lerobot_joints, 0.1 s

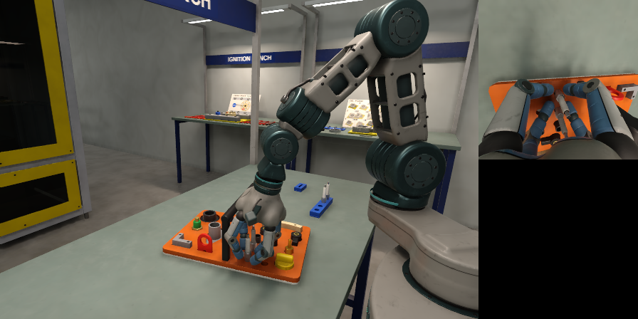R joints 47 -87 8 137 6 25 67, 435 59 42, 20 5 -98, 86 -49 15, 30, tips 0 -24 157, 25 0 157, 0 25 157, -24 0 157. Torso joints 591. Base. Camera 131 551 413, 55 -80 -26, -82 -57 1
{"j1.pos": 47.0, "j2.pos": -87.1, "j3.pos": 7.6, "j4.pos": 136.5, "j5.pos": 5.6, "j6.pos": 24.8, "j7.pos": 66.6, "grip.pos": 19, "thumb_x.pos": 0.0, "thumb_y.pos": -24.3, "thumb_z.pos": 157.2, "index_x.pos": 25.4, "index_y.pos": 0.0, "index_z.pos": 156.9, "middle_x.pos": 0.0, "middle_y.pos": 24.6, "middle_z.pos": 156.9, "ring_x.pos": -23.9, "ring_y.pos": 0.0, "ring_z.pos": 157.1, "t1.pos": 591.2, "forward.pos": 0.0, "left.pos": 0.0, "turn_left.pos": 0.0}

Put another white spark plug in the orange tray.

{"j1.pos": 47.0, "j2.pos": -87.1, "j3.pos": 7.6, "j4.pos": 136.5, "j5.pos": 5.6, "j6.pos": 24.8, "j7.pos": 66.6, "grip.pos": 20, "thumb_x.pos": 0.0, "thumb_y.pos": -25.5, "thumb_z.pos": 157.1, "index_x.pos": 25.1, "index_y.pos": 0.0, "index_z.pos": 156.8, "middle_x.pos": 0.0, "middle_y.pos": 25.3, "middle_z.pos": 157.1, "ring_x.pos": -26.1, "ring_y.pos": 0.0, "ring_z.pos": 156.9, "t1.pos": 591.2, "forward.pos": 0.0, "left.pos": 0.0, "turn_left.pos": 0.0}
